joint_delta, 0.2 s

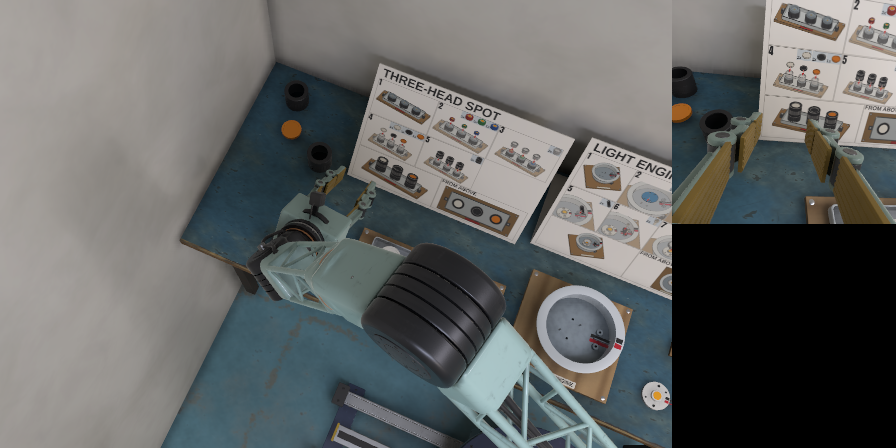R joints 14 48 105 -79 56 -35, 742 -462 130, -9 -81 -58, -100 10 2, 61. Torso joints 89. Base. Camera 571 40 1412, 12 -30 -95, -92 -40 1

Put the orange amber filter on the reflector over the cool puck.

R509531431502499469500 B500500500
